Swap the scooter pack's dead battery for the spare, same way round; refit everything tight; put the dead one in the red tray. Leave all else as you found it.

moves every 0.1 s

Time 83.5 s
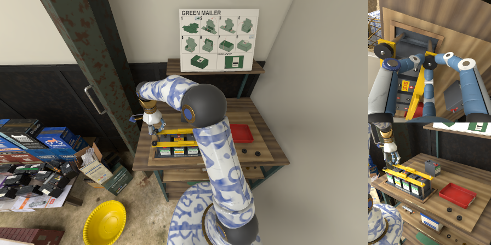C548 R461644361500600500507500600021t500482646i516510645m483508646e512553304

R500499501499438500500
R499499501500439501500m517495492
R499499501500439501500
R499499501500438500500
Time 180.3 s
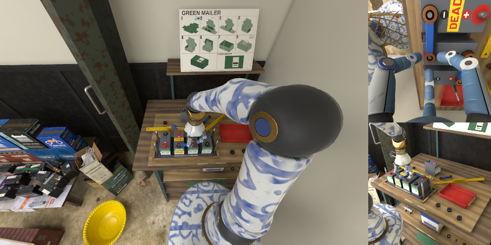C548 R511645344500600500545500589031t500476646i520512647m480511646e537538281

R500512500
R500509500
R500506500
hold
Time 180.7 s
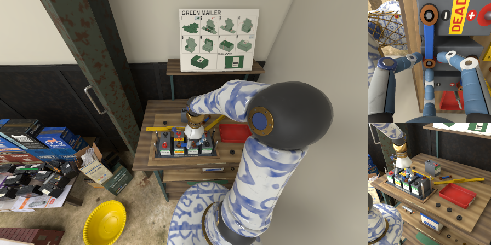C548 R511649344500600500545500589031t500476646i520512647m480511646e538539284

hold
Rt500502500i498499500m502499500
Rt500505500i496498500m504498500
hold
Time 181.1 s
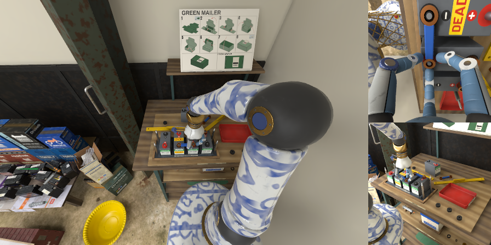C548 R511649344500600500545500589027t500478646i519511646m481510646e538539284

Rt500505500i496498500m504498500
Rt500504500i496498500m504498500
Rt500501499i498499499m502499499
Rt500504498i494496497m506496497
Rt500508496i490494494m510494494
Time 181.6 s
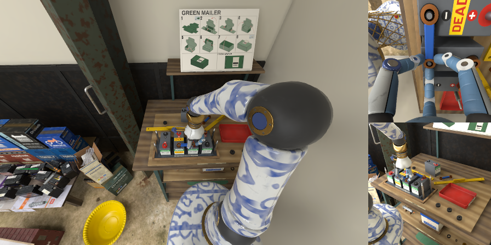C548 R511649344500600500545500589017t500483646i514508646m485508646e538539284

Rt500509496i489494494m512493494
Rt500507497i492495496m509495496
R500498500t500506498i493496497m507496497
R500495500
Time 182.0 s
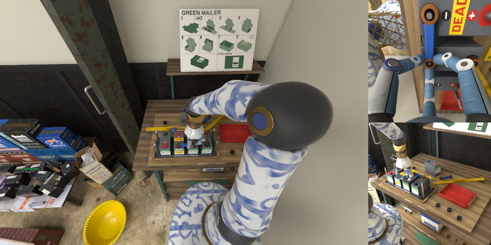C548 R511649344500600500545500589017t500484646i514508646m486508646e538539284

R500492500
R500489500t500506497
R500487500
R501489500
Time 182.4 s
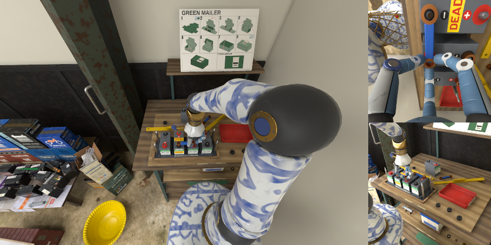C548 R511644344500600500545500589017t500484646i514508646m486508646e537538281

R501493500
hold
R500498500t500508496i491494495m509494495
Rt500509496i489493494m510494494
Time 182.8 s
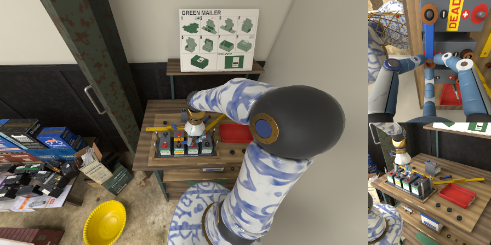C548 R511643344500600500545500589016t500484646i514508646m486508645e537538280

Rm511493494
R501499501
R507491501500501500500
R517483501500504500500m510494495
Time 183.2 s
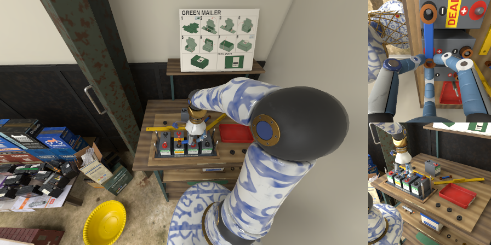C548 R513641344500600500546500589016t500484646i514508646m486508645e537538279

R535480501500511500500
R551482502500519500500
R561487502500524500500
R565492502500526500500
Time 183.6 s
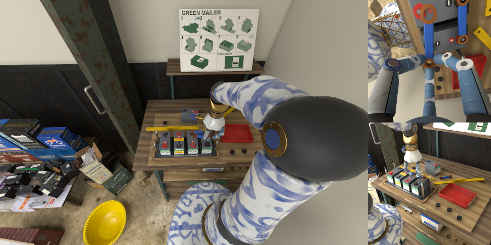C548 R532635345500600500565500576016t500484646i514508646m486508645e538537272

R567496503500527500500
R567500503500527499500
R566503503500527499500
R565507502500527499500
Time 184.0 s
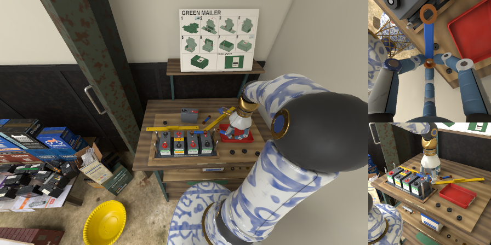C548 R563634347499600500591501541016t500484646i514508646m486508645e543537275

R564515503500527499500
R562524503500527499500e529509524
R561529503500527499500
R561530502500527499500
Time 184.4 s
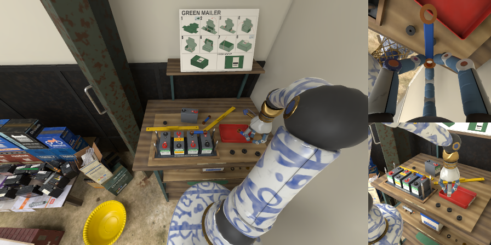C548 R589644349499600500600501503016t500484646i514508646m486508645e554541285

R560530503500527499500
R559531503500527499500
R553537503500526499500i488494493m509493495
R544543502500524499500
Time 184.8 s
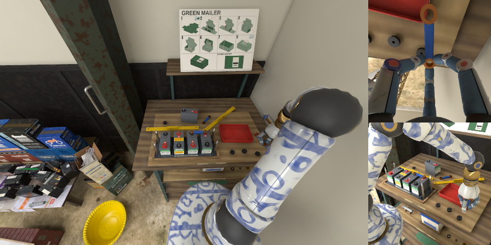C548 R612658350499600499594501466016t500484646i514508645m486507645e568550296

R526543502500517498500
R510538501501509498500
R500526501501503499500t500510495i490493494
R499514500
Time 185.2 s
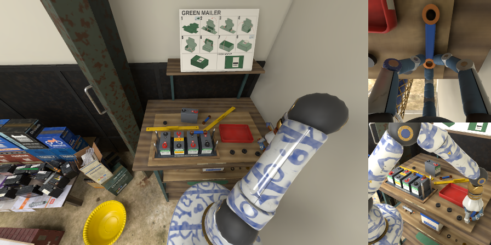C548 R617671350499600500589500454016t500484646i513508645m486507645e575557304

R499506501t500508496i492494496m508496497
Rt500506497i494496497m506497497
hold
Ri494495497m507496497
Rt500505498i495496498m505497498
R500500500500499500500t500502499i498499499m502499499
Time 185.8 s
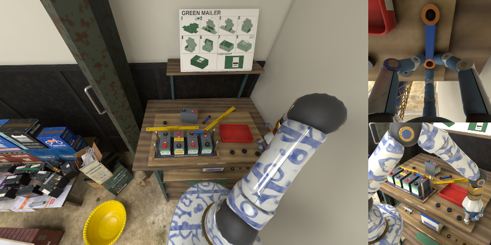C548 R617673351500600500589500454017t500484646i514508646m485508646e575558304

Rt500499500i501500500m499500500
R500499500t500499500i501501500m499501500
R500499500500501500500t500498500i502501500m498501500
R500499500t500498500i502501500m498501500
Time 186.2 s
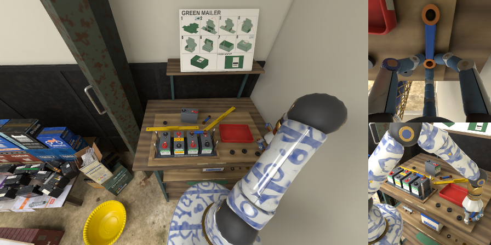C548 R617673351500600500589500455020t500482646i515509646m484509646e575558304

R500497500t500494500i505503500m495503500
R500490500t500489500i510506500m490506500
R499482500t500484501i514508501m486508501
R492469500500499501500t500482501i517509501m484510501
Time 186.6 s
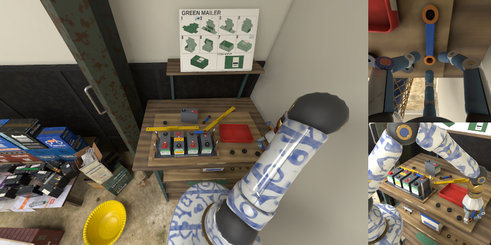C548 R617670351500600500589500454037t500473646i522513646m477513646e574556303

R482460500501497501500t500482500i517509500m484510500
R465461501501495503500t500482500i517509500m484510500
R450467501502494504500t500482500i517510500m484509500e475479477
R442471502502493505500t500482500i516510500m484509500
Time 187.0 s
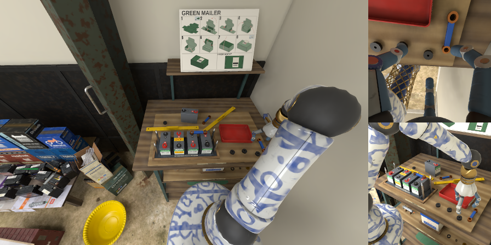C548 R603653351497600502592504460089t500447647i545526647m455526647e564547294

R440471501501492505500t500483500i516509500m484509500
R440472502501492506500t500483500i516509500m484509500
R440473503501493506500t500483500i516509500m484509500
R439475502501493506500t500490500m489506499
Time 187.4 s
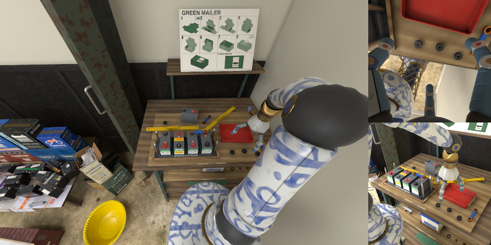C548 R578641351490599504595511470136t500424647i566538647m434538647e552540284

R438478502501492506500t500494499
R437483503501492506500
R436488503501492506500
R434492503501493506500
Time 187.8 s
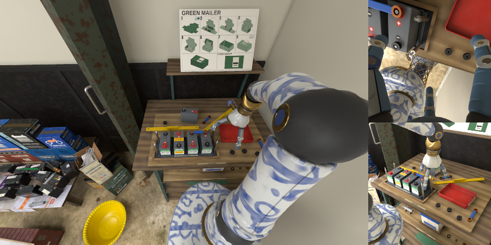C548 R552634352482598504597518482142t500418646i571541647m429541647e544538278

R434494502500493506500
R435497503500492506500
R435501503501492506500
R434504503501492506500
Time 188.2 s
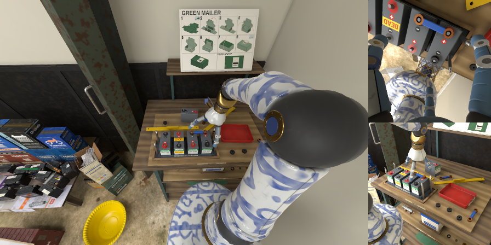C548 R524632352475597502596525492142t500418646i571541647m429541646e540537277

R434505502500493506500
R434506503500493507500
R436507503500493506500
R444513503500495505500
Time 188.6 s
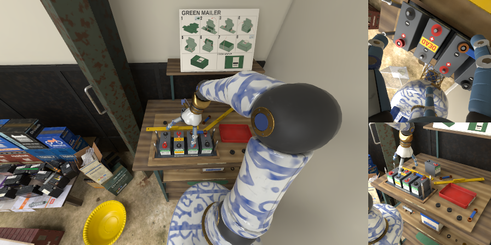C548 R497634352468595499595532502142t500418646i571541647m429541646e538539283

R456519502500497503500e499508525
R475520501
R490516501
R497509500501500501500
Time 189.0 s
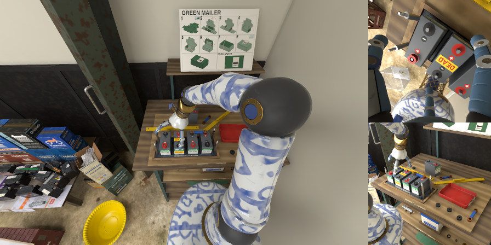C548 R484642352466594498594534505142t500418646i571541647m429541646e537541291

hold
hold
hold
R500508501
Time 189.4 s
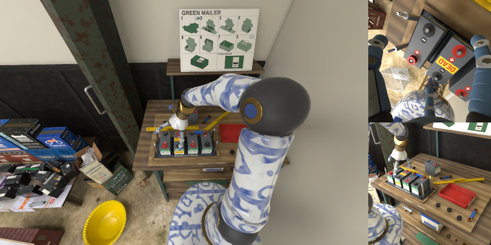C548 R484642352465594498594535505142t500418646i571541647m429541646e537541291

R499516501
R499519501
R500518500
R500515500
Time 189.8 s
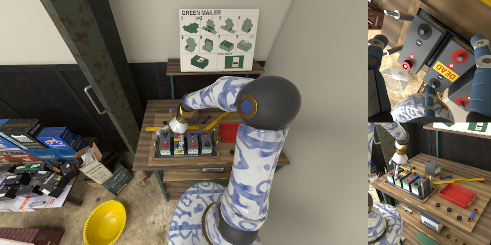C548 R484649353465594498594535505142t500418646i571541647m429541646e538543296

R500511500
R500507499
R500504500
hold
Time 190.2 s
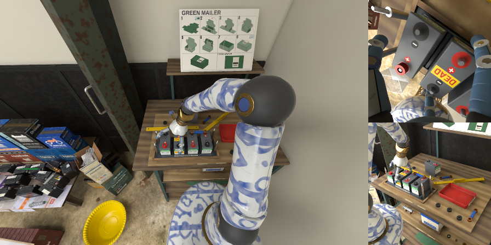C548 R484653353465594498594535505142t500418646i571541647m429541646e537544298

hold
hold
Rt500504500i497499499m503499500
Rt500510500i493496499m508496500
Rt500513500i491495499m511494500
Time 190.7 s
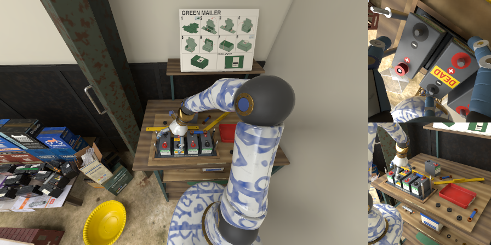C548 R484653353465594498594535505135t500425646i565538647m435538647e537544298

Rt500511500i490494500m510494500
Rt500507500i490494500m498501500
Rt500505500i500500501
Rt500505500i501501500
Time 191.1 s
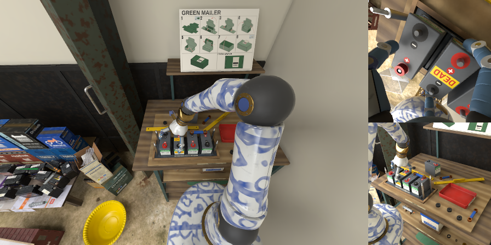C548 R484653353465594498594535505125t500436647i561535647m433538646e537544298

Rt500505500
Rt500506500
Rt500503501i485492502m515492503
Rt500518500i465480499m536480502
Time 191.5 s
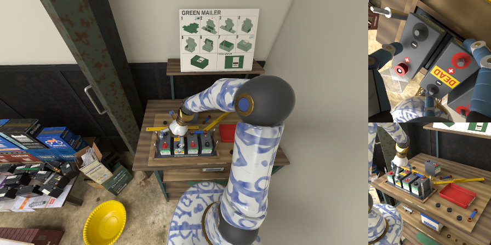C548 R484653353465594498594535505117t500442647i560533647m436536647e537544298

Rt500533496i447470490m555469494
Rt500534493i442469485m560468489
Rt500521495i443473485
Rt500512498
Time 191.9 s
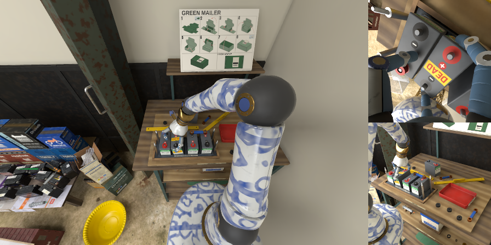C548 R484653353464593498593536505089t500469643i559519647m438522648e538544298

Rt500469503i492504499m510503498
Rt500465502i492506498m512504497
Rt500464499i490507498m514504497
Rt500492500i487502500m517499499
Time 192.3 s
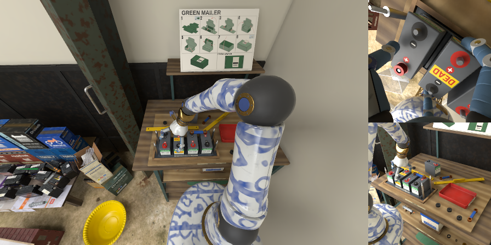C548 R484654353465594498593535505119t500434645i561530645m438530644e538544298

R499498500t500505501i484501501m520498500
Ri481500501m523498500
Rt500505500i479500501m525497501
Ri477499501m527497501
Ri475498501m530496501
Ri473497501m532495500
Ri471496500m534494500
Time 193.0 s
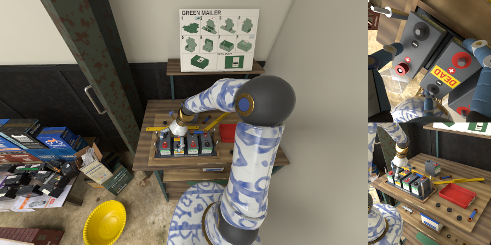C548 R484654353465594499593535505114t500442647i560532645m438532644e538544298

Ri469496500m536493500
R501498501i467495500m538493499
R501497501i465494500m540492499
R501495500i464494499m542492498
R501491500i461493499m544491498
R501487500i459492498m546490497
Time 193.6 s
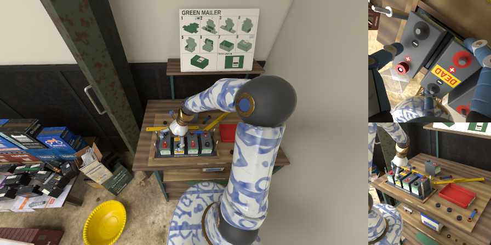C548 R484653352465593498593535505115t500442647i561534645m440533645e538544297

R500483500i457490497m547489496
R500480500i455489497m549488495
R501479501i453488496m550488494
R501481501i451488495m551487493
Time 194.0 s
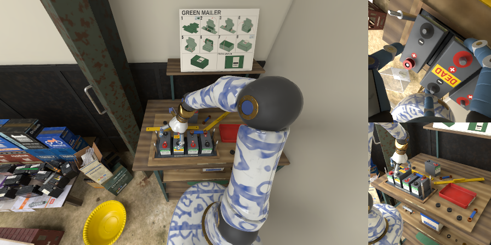C548 R484647353464593498593536505114t500442647i561534645m440532646e538542294

R501486500i449487494m552487493
R501491499i447487493m552488492
Ri446486493
R501495500500500499500i446487493
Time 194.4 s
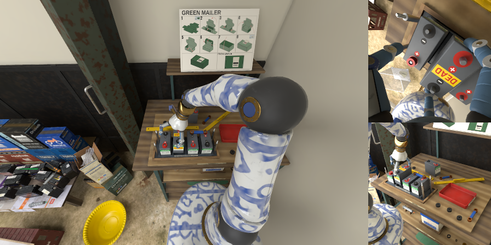C548 R484644353464593498593536505114t500442647i562533645m441532646e537542292

Rm552489492
R501496499
Ri445488493m553489492
Rm553490492
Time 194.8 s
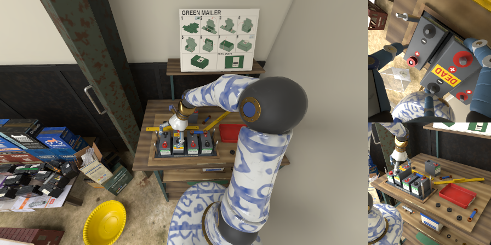C548 R484644353464593498593536505114t500442647i562533645m441532646e538542292

hold
hold
Ri445489493
Rm554490492
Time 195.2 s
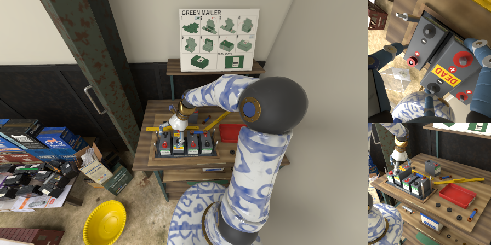C548 R484644353464593498593536505114t500442647i561533645m441532646e538542292

Ri444489492m554491492
R501490499
R501481499i444490492
R502468499500503499500
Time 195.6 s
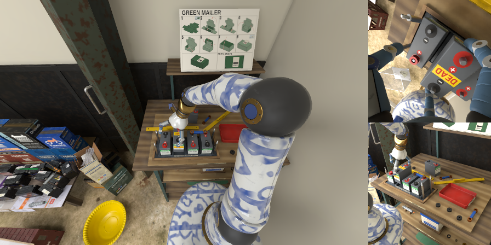C548 R484640353464593498593536505115t500442647i561534645m440533646e537541290

R502457500500506499500
R509454504500509498500m555491491
R522459513500512498500i444490492
R536470521500515498500
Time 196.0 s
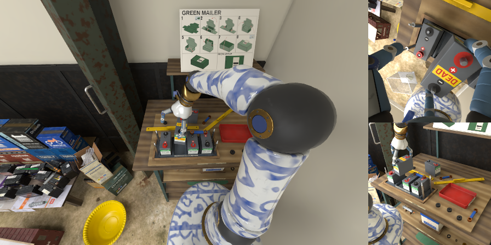C548 R490623357464593504593536490115t500442646i561535645m440533646e537538282

R544481526500515498500
R547488527500515498500
R547490528500515498500
R548489528500515498500
